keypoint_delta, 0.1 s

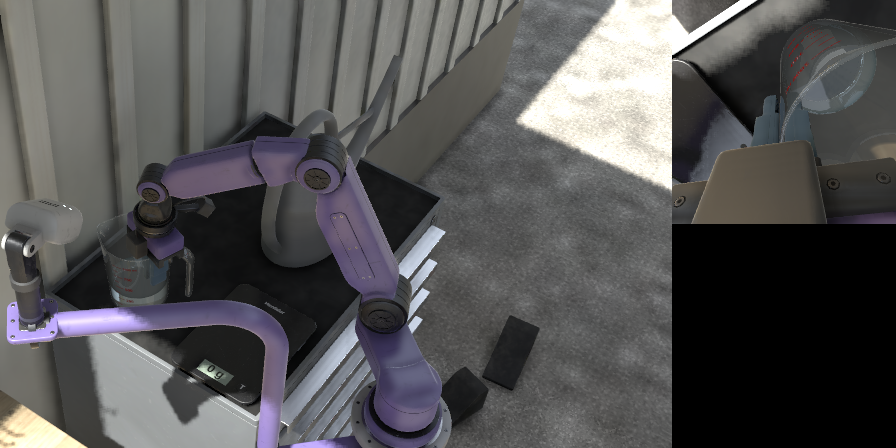R -181 1208 1100, -4 100 5, -66 -6 75, 8. Camera 1312, 7 69 72, 99 -11 0

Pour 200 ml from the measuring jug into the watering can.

R500480499494499508504500497
